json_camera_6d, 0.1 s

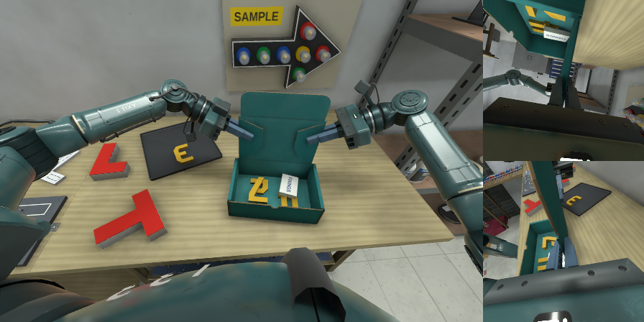R 183 -60 527, -88 27 39, 9 -71 69, 6. L 19 -72 540, 88 41 25, 13 -71 69, 7. Base. Head 15 46. Camera 508, 0 -70 -72
{"right": {"position": [0.183, -0.060, 0.527], "rotation": [-0.466, -0.646, -0.604, 0.091, -0.714, 0.694], "gripper": 0.006}, "left": {"position": [0.019, -0.072, 0.540], "rotation": [-0.461, 0.572, 0.679, 0.134, -0.711, 0.690], "gripper": 0.007}, "base": [0.000, 0.000, 0.000], "head": [0.262, 0.803]}

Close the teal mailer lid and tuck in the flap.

{"right": {"position": [0.182, -0.057, 0.533], "rotation": [-0.468, -0.650, -0.598, 0.103, -0.713, 0.694], "gripper": 0.000}, "left": {"position": [0.019, -0.068, 0.544], "rotation": [-0.472, 0.570, 0.673, 0.128, -0.711, 0.692], "gripper": 0.000}, "base": [0.000, 0.000, 0.000], "head": [0.260, 0.802]}
